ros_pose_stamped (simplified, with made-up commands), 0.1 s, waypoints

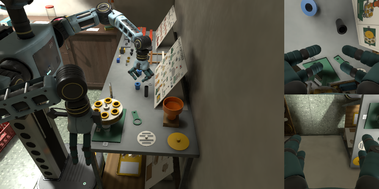R 404 -401 1147, 0 0 -100, 0 100 0, 112, tips 19 -66 131, 19 66 131, -19 66 131, -19 -66 131. L 525 145 989, -5 -11 -99, 92 -38 0, 32, tips 19 24 109, 19 -25 110, -19 -24 110, -19 24 110. Base. Camera 588 -749 1631, -5 77 -64, 100 6 0
right_pose: {position: {x: 0.4039, y: -0.4007, z: 1.1473}, orientation: {x: 0.001, y: 1.000, z: 0.001, w: 0.000}}
right_gripper: {position: 0.1117}
right_thumb: {thumb_x: 0.0186, thumb_y: -0.0659, thumb_z: 0.1311}
right_index: {index_x: 0.0186, index_y: 0.0658, index_z: 0.1312}
right_middle: {middle_x: -0.0186, middle_y: 0.0658, middle_z: 0.1312}
right_ring: {ring_x: -0.0186, ring_y: -0.0658, ring_z: 0.1312}
left_pose: {position: {x: 0.5253, y: 0.1449, z: 0.9888}, orientation: {x: 0.830, y: 0.555, z: -0.050, w: 0.033}}
left_gripper: {position: 0.0323}
left_thumb: {thumb_x: 0.0188, thumb_y: 0.0239, thumb_z: 0.1092}
left_index: {index_x: 0.0186, index_y: -0.0246, index_z: 0.1098}
left_middle: {middle_x: -0.0186, middle_y: -0.0236, middle_z: 0.1096}
left_ring: {ring_x: -0.0186, ring_y: 0.0237, ring_z: 0.1097}
base: {forward: 0.0000, left: 0.0000, turn_left: 0.000}

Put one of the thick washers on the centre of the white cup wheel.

right_pose: {position: {x: 0.4039, y: -0.4003, z: 1.1473}, orientation: {x: -0.002, y: 1.000, z: -0.002, w: -0.001}}
right_thumb: {thumb_x: 0.0186, thumb_y: -0.0658, thumb_z: 0.1312}
right_index: {index_x: 0.0186, index_y: 0.0657, index_z: 0.1312}
right_middle: {middle_x: -0.0186, middle_y: 0.0657, middle_z: 0.1312}
right_ring: {ring_x: -0.0186, ring_y: -0.0657, ring_z: 0.1312}
left_pose: {position: {x: 0.5452, y: 0.2128, z: 0.9641}, orientation: {x: 0.913, y: 0.407, z: -0.026, w: 0.011}}
left_gripper: {position: 0.0292}
left_thumb: {thumb_x: 0.0188, thumb_y: 0.0238, thumb_z: 0.1091}
left_index: {index_x: 0.0186, index_y: -0.0228, index_z: 0.1085}
left_middle: {middle_x: -0.0186, middle_y: -0.0230, middle_z: 0.1095}
left_ring: {ring_x: -0.0186, ring_y: 0.0233, ring_z: 0.1097}
base: {forward: 0.0000, left: -0.0006, turn_left: 0.000}
